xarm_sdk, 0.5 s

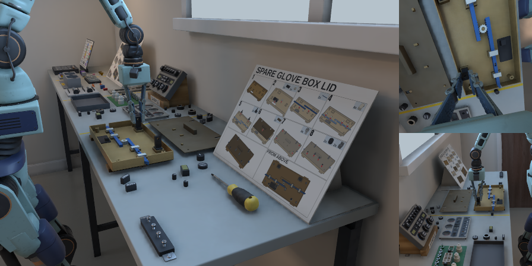R 410 54 69, 0 0 -100, -100 2 0, 19. Base. Camera 87 -1110 422, 41 85 -33, 90 -44 -1
arm.set_servo_cartesian([410.2, 54.4, 68.7, -179.9, -0.1, -90.9])
arm.set_gripper_position(115)
base.move(0.0, 0.0, 0.0)

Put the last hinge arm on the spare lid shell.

arm.set_servo_cartesian([410.1, 54.3, 62.9, -179.9, -0.1, -90.9])
arm.set_gripper_position(0)
